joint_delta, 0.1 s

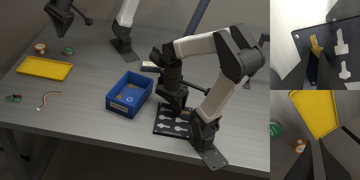R joints -8 -19 119 51 87 45, 338 -299 142, 48 -1 -88, 70 61 37, 16. L joints 82 -14 140 55 84 18, 49 152 25, -10 0 -99, 89 44 -9, 18. Camera 589 763 796, -37 -66 -66, -89 45 5

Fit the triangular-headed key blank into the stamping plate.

R500500500500500500499 L485502499501492486496
